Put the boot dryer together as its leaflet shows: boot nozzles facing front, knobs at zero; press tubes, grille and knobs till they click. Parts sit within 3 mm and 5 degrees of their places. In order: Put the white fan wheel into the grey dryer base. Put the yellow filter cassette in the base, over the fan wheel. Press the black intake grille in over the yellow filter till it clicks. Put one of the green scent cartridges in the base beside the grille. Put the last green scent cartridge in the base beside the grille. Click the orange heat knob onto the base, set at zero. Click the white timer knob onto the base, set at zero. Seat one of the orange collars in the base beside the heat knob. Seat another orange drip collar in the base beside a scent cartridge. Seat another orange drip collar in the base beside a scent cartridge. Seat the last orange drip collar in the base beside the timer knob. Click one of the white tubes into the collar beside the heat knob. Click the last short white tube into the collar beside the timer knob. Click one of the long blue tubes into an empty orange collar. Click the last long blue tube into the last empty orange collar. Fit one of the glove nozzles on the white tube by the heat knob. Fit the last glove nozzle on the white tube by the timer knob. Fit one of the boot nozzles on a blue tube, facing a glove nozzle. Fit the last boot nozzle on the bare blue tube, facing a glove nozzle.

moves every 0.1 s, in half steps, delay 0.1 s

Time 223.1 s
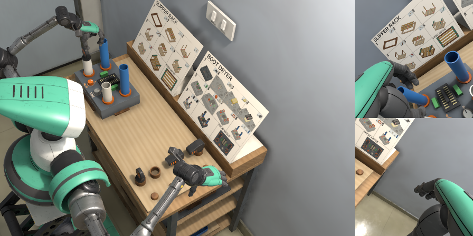C551 R538821432500600499585500553096t515488623i521606624m504606625r487607622l472604602e466801358 L422821606501600502416502445041t515481624i524426625m507425625r490460566l479461559e331816574

L562530412498498500500
L560532412500498500500
L558532411500496500500
L556532409
L554532409498498500500
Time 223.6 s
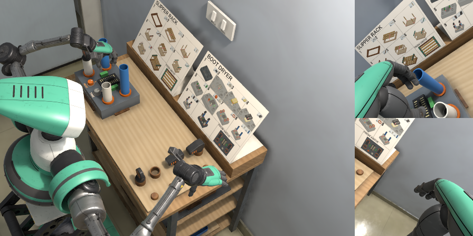C551 R538821432500600499585500553096t515488623i521606624m504606625r487607622l472604602e466801358 L438828583501600502418502443041t515481624i524426625m507425625r490460566l479461559e340814580

L551532407498498498500e572486528
L549532408e581482525
L547530406500498500500e593480521
L545534404498496500500
L545530402498496500500
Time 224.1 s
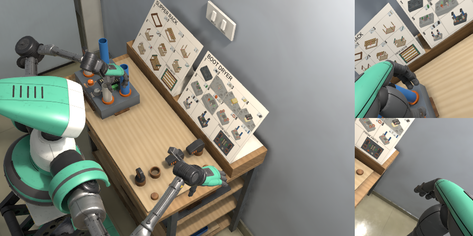C551 R538822432500600499585500553096t515488623i521606624m504606625r487607622l472604602e466801358 L452837558501600502419502441041t515481624i524426625m507425625r490460566l479461559e361810587

L541534402
L539532403500498500500e623488487
L537532401500496500500e626486475
L537530401e623490465
L534530399498498500500e617490454
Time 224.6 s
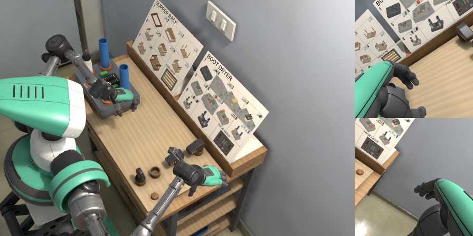C551 R538821432500600499585500553096t515488623i521606624m504606625r487607622l472604602e466801358 L463846532500600502421501438041t515481624i524426625m507425625r490460566l479461559e393807585

L532532397498498500500e610476441
L532532397498498500500e600462430
L532532399500498500500e591460423
L531536402500496500500e589484415
L529542404e581508416
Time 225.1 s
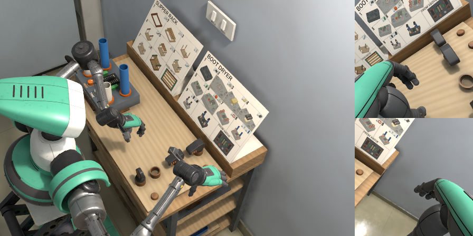C551 R538821432500600499585500553096t515488623i521606624m504606625r487607622l472604602e466801358 L472854506500600502423501436041t515481624i524426625m507425625r490460566l479461559e422800568

L528548410498498498500e569518417
L520554429
L514556452498498500500
L507548475
L503536490
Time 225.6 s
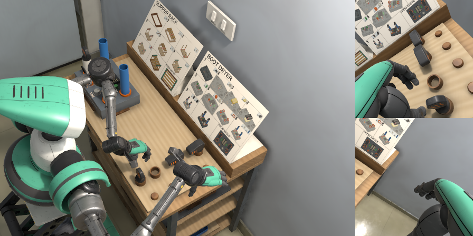C551 R538821432500600499585500553096t515488623i521606624m504606625r487607622l472604602e466801358 L478868485500600502424501434041t515481624i524426625m507425625r490460566l479461559e438805549

L500520498
hold
hold
hold
L498506500500512498500t500495500i500504500m500505500
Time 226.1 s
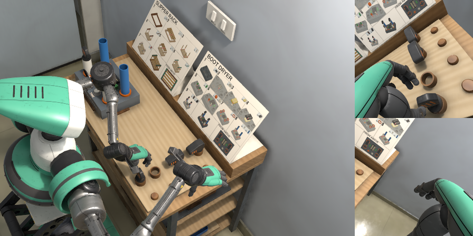C551 R538821432500600500585500553096t515488623i521606624m504606625r487607622l472604602e466801358 L478873484500600501425501434041t515481624i524426625m507425625r490460566l479461559e439807547

L498512502500524498500
L498520502500522500500i500504500m500505500
L498524502500512500500t500496500i500504500m500506500
L498528500i500504500m500506500
L500528498t500497500i500504500m500506500
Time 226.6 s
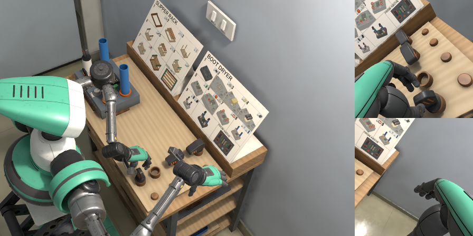C551 R538821432500600500585500553096t515488623i521606624m504606625r487607622l472604602e466801358 L478877484501600501416501445029t515476624i524431625m507432626r490460566l479461559e438809550

L500524498t500496500i500504500m500506500
L500520500t500496500i500504500m500506500e503502494
L500514502t500496500i500504500m500506500
L500508502t500496500i500504500m500506499
L500504500t500496500i500504500m500506499
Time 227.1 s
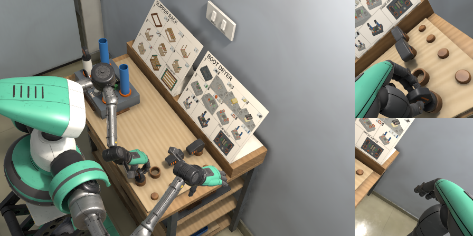C551 R538821432500600500585500553096t515488623i521606624m504606625r487607622l472604602e466801358 L478883484501600501416501445016t515471624i524437625m507441626r490460566l479461559e439811549

Lt500501500i500504500m499500499
Li500504500m499500500
L498500500i500505500
L498494500i500505500
L500484500t500493499i499501499m500502499
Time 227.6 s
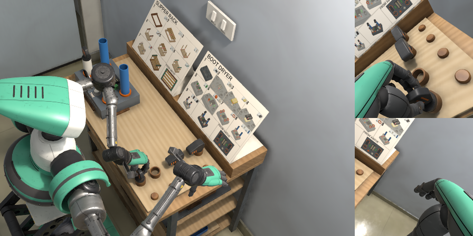C551 R538821432500600500585500553096t515488623i521606624m504606625r487607622l472604602e466801358 L478883484501600501416501445015t515472624i524443626m506442626r490460566l479461559e439811549

L500476500t501484496i499504498m500506497r500499498l500500498
L500468500t502477492i498507496m500509495r500500497
L500460500t502478493i498510496m499510495l501500497
L498452502i498511496m499511495r500500497
L495446513r500500497l501499497
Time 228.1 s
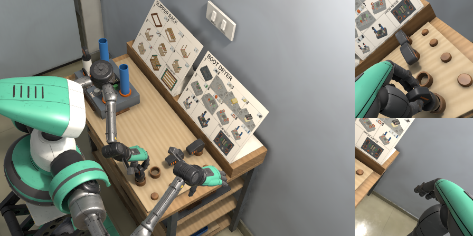C551 R538821432500600500585500553096t515488623i521606624m504606625r487607622l472604602e466801358 L478875484501600501416501445011t515468624i524443625m506443625r490460563l479461557e438808550

L493444529e475466529
L489448556r500500497l500500498
L486452582l500500498
L482460599
L480466603r500499498l500499498
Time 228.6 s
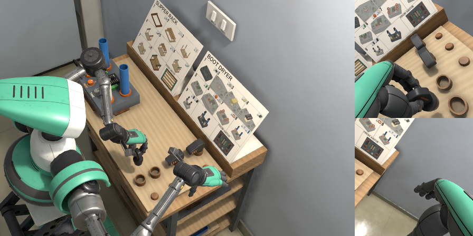C551 R539821432500600500585500553096t515488623i521606624m504606625r487607622l472604602e466801358 L476862498501600501416501445011t515469624i524443625m506443625r490460559l479460553e429801561

L478468605e402492574
L476466604e393492567
L474466602r499499498l500499499e390500557
L470468602e385504548
L466468603
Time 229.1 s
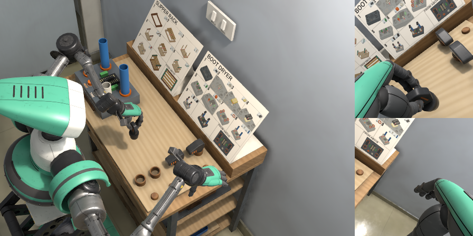C551 R538821432500600500585500553096t515488623i521606624m504606625r487607622l472604602e466801358 L469853525501600501416501445011t515469624i524443625m506443625r490459557l478459552e402800581

L461466599r500498499
L455466596
L451468594
L447468593
L444466591
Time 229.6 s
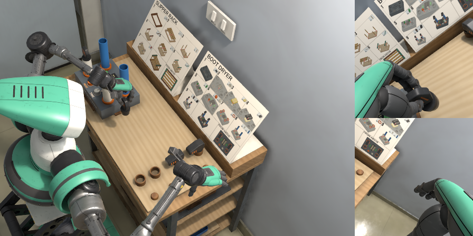C551 R538821432500600500585500553096t515488623i521606624m504606625r487607622l472604602e466801358 L458845551500600500416501445011t515469624i524443625m506443625r490457556l478458551e370805587

L442466589
L440468588
L438470586
L437474584500500502500
L444486575
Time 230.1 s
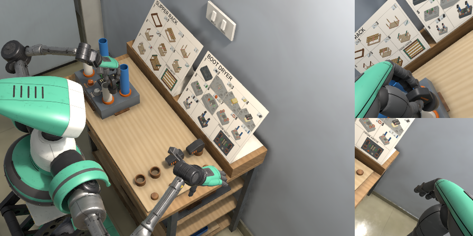C551 R538821432500600500585500553096t515488623i521606624m504606625r487607622l472604602e466801358 L442836575500600500416500446011t515469624i524443625m506443625r490457556l478458551e344813582

L455500562
L474516537
L490524517
L497518504
hold
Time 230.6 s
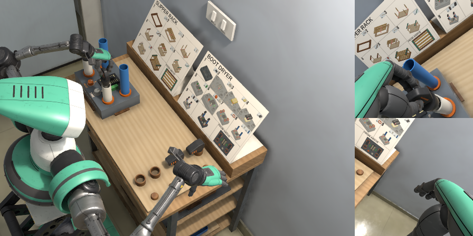C551 R538821432500600500585500553096t515488623i521606624m504606625r487607622l472604602e466801358 L434839586500600500416499446011t515469624i524443625m506443625r490457556l478458551e333818576

hold
hold
L502502500502500500500
L504504500504500500500
L502508500
L500512500
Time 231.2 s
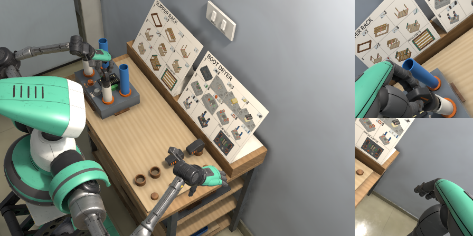C551 R538821432500600500585500553096t515488623i521606624m504606625r487607622l472604602e466801358 L434840586500600502416501446011t515469624i524443625m506443625r490457556l478458551e333818576

L500518500e494508499
L500522500e494508497
L500522500e494508497
Re498494498 L500520500e494506497
L500518500
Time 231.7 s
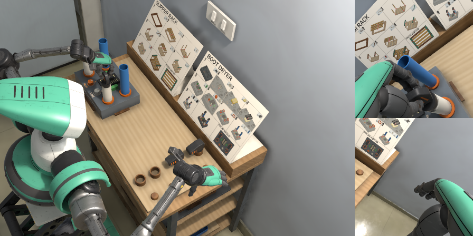C551 R538821432500600500585500553096t515488623i521606624m504606625r487607622l472604602e466802358 L434845586500600502416500446011t515469624i524443625m506443625r490457556l478458551e332819575

L500510500
hold
L500502500
hold
hold
Lt502484495i498508497m500508497
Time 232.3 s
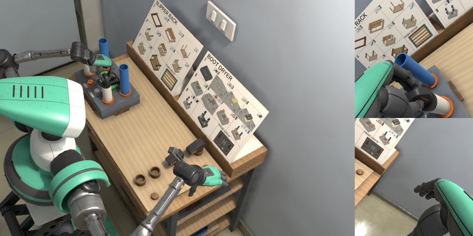C551 R538821432500600500585500553096t515488623i521606624m504606625r487607622l472604602e466801358 L434847586500600502416501446010t515469624i524443625m506443625r490457556l478458551e331820574

L500502500t501495499i499503499m500503499
Lt500501500i500499500m500499500
Lt500501500i500499500
Lt500502500i500498500m500498500
L500498500t500502500i500498500m500498500
L498486500t500505500i500492500m500492500r500501501l500501501
L500470500t500510500i500487500m500487500r500501502l500501504
L500450500t500514500i500483500m500483500r500502506l500501503
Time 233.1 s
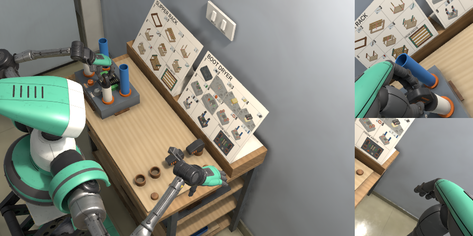C551 R538821432500600500585500553096t515488623i521606624m504606625r487607622l472604602e466801358 L434846586500600502416501446022t515474624i524437625m506437625r490457556l478459552e331820574

L504434498t500516500i500482500m500482500r500501504l501501506
L513420488502510502500t500513500i500486500m500486500r500503504
L525416477504520502500t500507500r500501505l501501504
L547432458504530503500l500500502
L568460442506534503500l500500501
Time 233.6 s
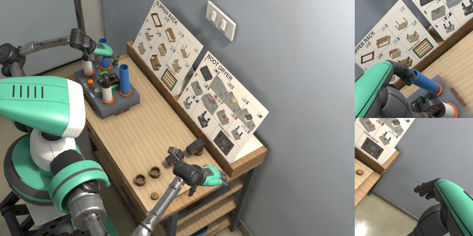C551 R538821432500600500585500553096t515488623i521606624m504606625r487607622l472604602e466801358 L438827583499600504411501454062t515492625i524415625m506415626r490460564l479461559e338815579

L578490430506534503500l500500501
L578512428506534501500r500500501
L578528430506536501500e570474516
L577536432506536501500e568474512
L577538434508536499500
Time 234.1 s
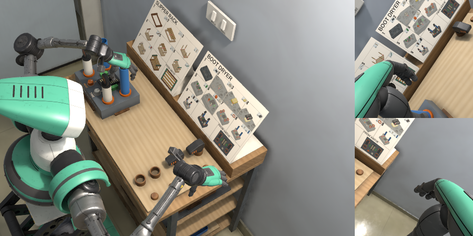C551 R538821432500600499585500553096t515488623i521606624m504606625r487607622l472604602e466801358 L458828565498599511401500485062t515492625i524415625m506415626r490460566l478461560e358806586

L579540434508534499500
L581542438508534499500
L582542442506534497500
L584542448506536497500
L585542450507536495500e583502488
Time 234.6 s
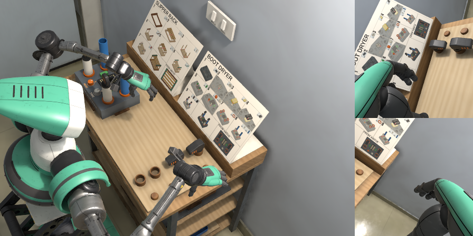C551 R538821432500600499585500553096t515488623i521606624m504606625r487607622l472604602e466801358 L480838548502598517401499517062t515492625i524415625m506415626r490460566l478461560e380803587

L587542453507536495500e581506484
L589540455505534495500e584510478
L592542459505534495500
L592542463507534495500
L593542467507534493500
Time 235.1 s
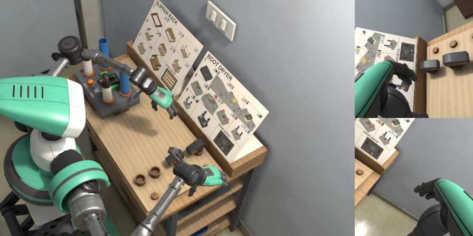C551 R538821432500600499585500553096t515488623i521606624m504606625r487607622l472604602e466801358 L504849536510597522412499547062t515492625i524415625m506415626r490460566l478461560e403805581

L593540471505536493500
L593544471505536493500
L591546473505534491500
L587552473505534491500e569540439
L580558476505532493500
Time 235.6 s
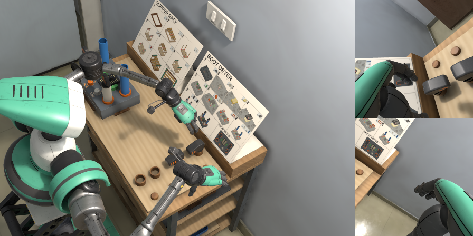C551 R538821432500600499585500553096t515488623i521606624m504606625r487607622l472604602e466801358 L528861527521595521432499573062t515492625i524415625m506415626r490460566l478461560e424814569

L562560483505526493500
L543560491503518494500
L522550499
L508536501
L502518504502500498500
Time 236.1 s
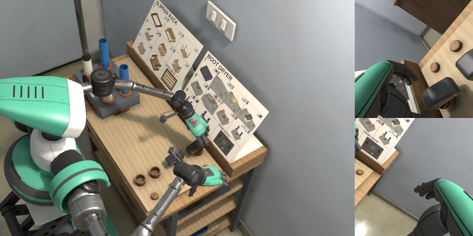C551 R539821432500600500585500553096t515488623i521606624m504606625r487607622l472604602e466801358 L541875523528594519445499584062t515492625i524415625m506415626r490460566l478461560e436824555

hold
hold
hold
L498512500t500495500i500505500m500505500
L496522500498502500500
L496528500i500505500m500505500
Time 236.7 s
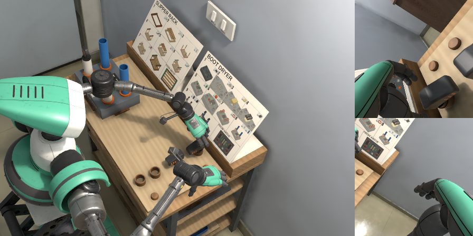C551 R538821432500600500585500553096t515488623i521606624m504606625r487607622l472604602e466801358 L541877524528594520445499584061t515491625i524416625m506416626r490460566l478461560e436826555

L498528502t500496500i500505500m500505500
L498528500t500496500i500505500m500506500
L500522500t500496500i500505500m500506500
L500518500t500496500i500505500m500506500
L500514500t500496500i500505500m500506500
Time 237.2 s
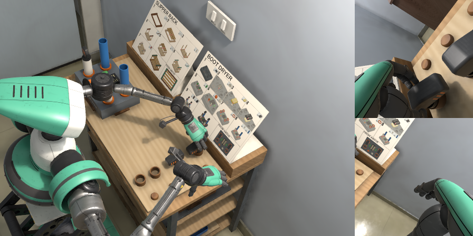C551 R538821432500600500585500553096t515488623i521606624m504606625r487607622l472604602e466801358 L541885524528594519446499584045t515485625i524424625m506425626r490460566l478461560e435830554

L500510498t500496500i500505500m500506500
L498506498t500495500i500505500m500506500
L498504500t500499500i500505500m500501500e500494504
Li500501500m500502500e500494502
Lt501488498i499505499m500507498r500500499l500500499
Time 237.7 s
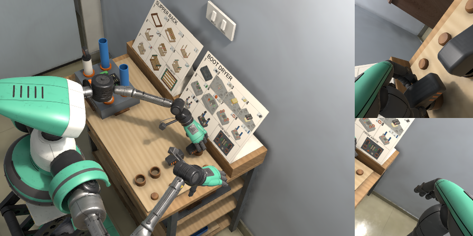C551 R538821432500600500585500553096t515488623i521606624m504606625r487607622l472604602e466801358 L541887523529594519446500584035t514481625i524431626m506431626r490460566l478461560e435831554

L500500502t502477494i498510497m500512495r500500497l501500497
L500494502t503470491i498514496m499515494
L500486500m499515494r500500497
L500474500i499515496m499516494r500500497l501500498
L498466500l501500498
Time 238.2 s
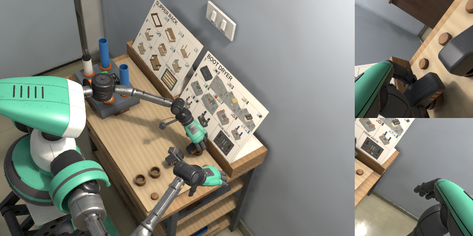C551 R539821432500600500585500553096t515488623i521606624m504606625r487607622l472604602e466801358 L541886524528594519446499584032t515479624i523431625m506432626r490460563l479461557e435830554

L498458500r500500497l500500498
L500450500i498515496r500500497l500500498
L498440504
L491432509t503471491r500499498l500499498
L479424527e481460530
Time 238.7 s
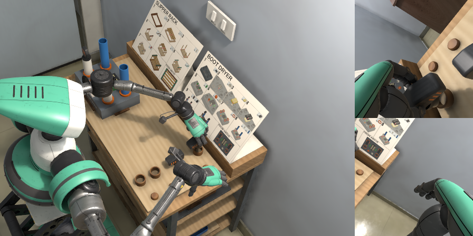C551 R539821432500600500585500553096t515488623i521606624m504606625r487607622l472604602e466801358 L540874524528594519446499584032t515479624i524432625m506432625r490460559l479461554e435825556

L467422544e467460544
L453428564500500500500r500499498l500499498e454468554
L444438575e446478557
L441446582e440482555
L437458584r499498499l500499499e438488552
